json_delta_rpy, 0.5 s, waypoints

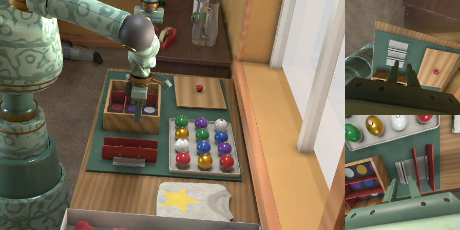R 366 -213 881, 0 0 -100, -29 -96 0, 28. L 508 240 958, 0 0 -100, 96 -29 0, 20. Base. Camera -31 -1631 1768, 29 81 -51, 95 -29 9

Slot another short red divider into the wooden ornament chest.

{"right": {"position": {"x": -10.3, "y": -50.6, "z": -12.8}, "rotation": {"roll": -0.2, "pitch": 0.2, "yaw": 0.0}}, "left": {"position": {"x": 0.0, "y": 0.1, "z": -0.2}}, "base": {"forward": 0.0, "left": 0.1, "turn_left": 0.0}}
